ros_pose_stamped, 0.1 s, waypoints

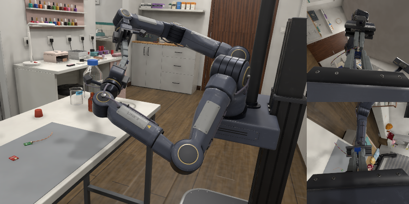R 464 217 281, -42 67 -61, -47 41 78, 4. L 452 246 259, 12 -86 50, -44 40 80, 17. Camera 10 1087 412, 33 -89 -31, -93 -36 5
right_pose: {position: {x: 0.4637, y: 0.2167, z: 0.2808}, orientation: {x: 0.325, y: -0.835, z: -0.436, w: 0.085}}
right_gripper: {position: 0.0036}
left_pose: {position: {x: 0.4524, y: 0.2458, z: 0.2586}, orientation: {x: 0.498, y: -0.063, z: 0.227, w: 0.834}}
left_gripper: {position: 0.0167}

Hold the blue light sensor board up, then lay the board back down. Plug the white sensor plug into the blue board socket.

right_gripper: {position: 0.0003}
left_pose: {position: {x: 0.4526, y: 0.2463, z: 0.2583}, orientation: {x: 0.498, y: -0.063, z: 0.227, w: 0.834}}
left_gripper: {position: 0.0003}
